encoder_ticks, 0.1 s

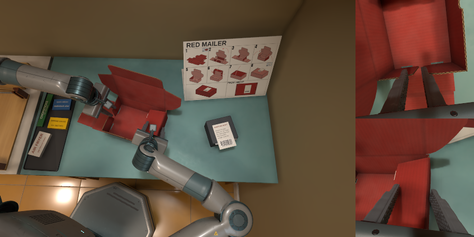R joints 86 42 -81 132 -124 79 -92, 600 -102 883, 59 27 -76, 12 -96 -25, 64. L joints 115 31 -110 110 102 -73 -8, 583 115 889, 13 -4 -99, -98 -12 -13, 28. Torso joints 541. Base. Camera 395 -320 1759, 31 15 -94, 44 -90 0
3028,2531,1129,3545,632,2948,1002,64,3360,2399,798,3300,3203,1217,1954,28,541,0,0,2048

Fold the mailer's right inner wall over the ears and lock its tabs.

3042,2488,1083,3539,604,3025,989,53,3373,2405,802,3309,3216,1211,1996,31,540,0,0,2048
